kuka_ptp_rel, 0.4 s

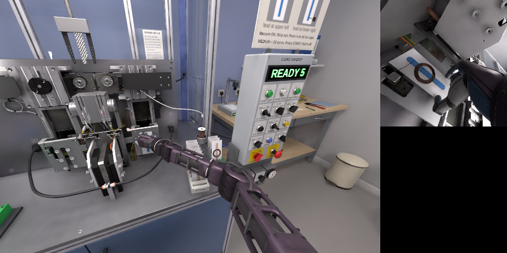R joints 73 22 -73 65 -3 -8 -16, 759 -26 163, 100 -9 0, 9 100 1, 31, tips 13 10 94, 13 69 94, 5 37 53, -8 36 48, -18 35 43. Torso joints 623. Base. Head -20 26. Camera 138 -33 496, 85 -31 -44, -34 -94 0

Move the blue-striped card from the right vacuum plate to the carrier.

PTP_REL {A1 1.03, A2 1.81, A3 -2.23, A4 1.29, A5 1.29, A6 2.74, A7 0.46}
GRIP(16.5)
